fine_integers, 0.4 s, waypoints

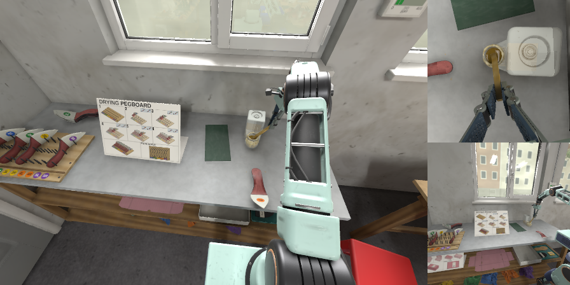R 680 -86 154, -4 14 -99, 99 17 -1, 13. Base. Head 6 49. Camera -2 143 762, 66 7 -75, 10 -99 0
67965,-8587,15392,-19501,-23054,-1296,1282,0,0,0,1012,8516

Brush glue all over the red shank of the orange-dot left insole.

67966,-8614,15402,-19511,-23063,-1303,983,0,4,0,982,8502
